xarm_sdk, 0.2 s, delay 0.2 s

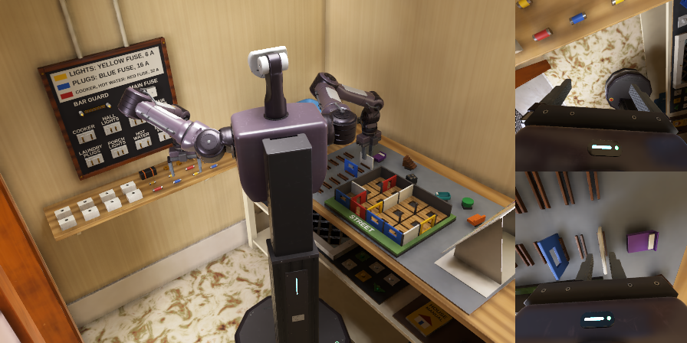R 463 -487 76, 0 0 -100, 36 -93 0, 29. L 444 351 150, 0 0 -100, 0 -100 0, 110. Base. Camera -1181 199 1189, 83 -8 -56, -15 -99 -8
right.set_servo_cartesian([463.1, -487.5, 76.3, -179.9, 0.1, 21.1])
right.set_gripper_position(224)
left.set_servo_cartesian([443.6, 351.3, 150.4, 179.9, 0.1, 0.0])
left.set_gripper_position(850)
base.move(0.0, 0.0, 0.0)

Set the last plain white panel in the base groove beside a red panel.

right.set_servo_cartesian([472.1, -487.5, 51.7, -179.9, 0.2, 24.6])
left.set_servo_cartesian([443.5, 351.1, 150.5, 180.0, 0.1, 0.0])
